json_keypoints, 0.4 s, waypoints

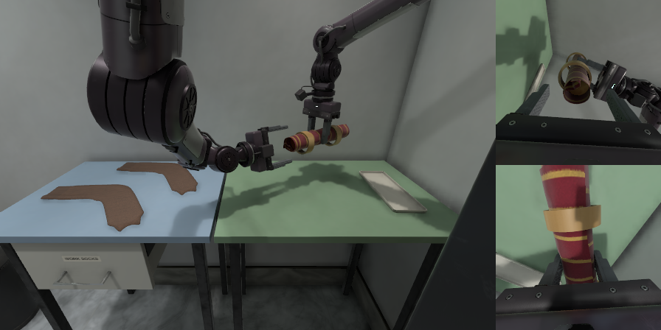R 561 -36 149, 0 0 -100, 83 56 0, 47. L 481 80 153, 56 -83 -1, 24 16 96, 92. Base. Camera -156 167 379, 91 4 -42, 4 -100 -1
{"right": {"points": [560.7, -35.9, 268.6, 533.0, -55.0, 148.6, 588.6, -17.2, 148.6]}, "left": {"points": [413.3, 179.1, 153.3, 494.5, 88.8, 206.4, 467.5, 71.2, 98.7]}, "base": [0.0, 0.0, 0.000]}

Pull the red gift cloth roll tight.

{"right": {"points": [538.5, -41.8, 224.4, 514.7, -58.2, 104.5, 562.1, -25.8, 104.4]}, "left": {"points": [375.3, 235.5, 152.3, 456.3, 145.2, 205.7, 429.5, 127.4, 98.0]}, "base": [0.0, -0.1, 0.000]}
